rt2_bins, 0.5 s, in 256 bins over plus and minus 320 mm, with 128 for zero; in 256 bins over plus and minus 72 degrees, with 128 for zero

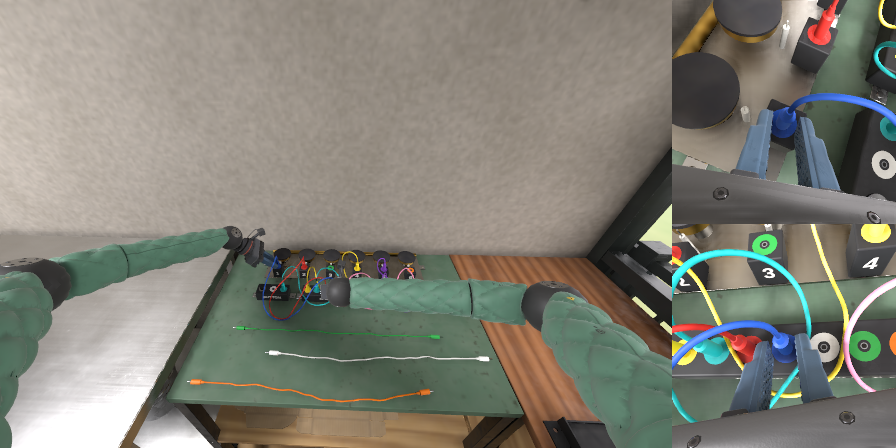R 787 30 62, 67 11 -74, 17 -99 0, 21. L 906 283 71, 14 -66 -74, -98 -21 0, 21. Base. Camera 155 6 813, 81 3 -58, 3 -100 0

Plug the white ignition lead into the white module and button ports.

0 123 127 134 128 128 128 207 127 133 134 128 128 128 207 128 128 128
